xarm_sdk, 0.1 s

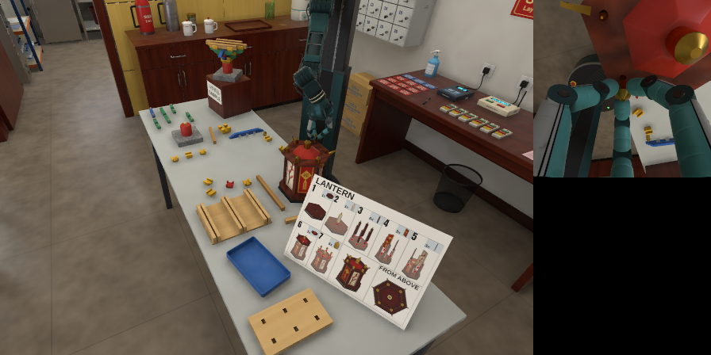R 547 237 232, -3 -1 -100, 26 -97 1, 12, tips 0 -13 151, 12 7 151, -13 7 151. Base. Camera 1599 639 896, -67 -40 -62, -53 85 2
arm.set_servo_cartesian([546.8, 236.7, 231.6, 179.6, 1.7, 14.9])
arm.set_gripper_position(67)
arm.move_thumb(0.0, -13.2, 150.9)
arm.move_index(12.4, 7.1, 151.1)
arm.move_middle(-12.9, 7.5, 151.3)
base.move(0.0, 0.0, 0.0)

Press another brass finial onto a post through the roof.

arm.set_servo_cartesian([546.9, 236.8, 225.5, 179.6, 1.6, 14.9])
arm.set_gripper_position(0)
arm.move_thumb(0.0, 1.2, 142.8)
arm.move_index(-6.7, -2.9, 139.0)
arm.move_middle(7.1, -5.6, 137.3)
base.move(-0.1, 0.0, 0.0)
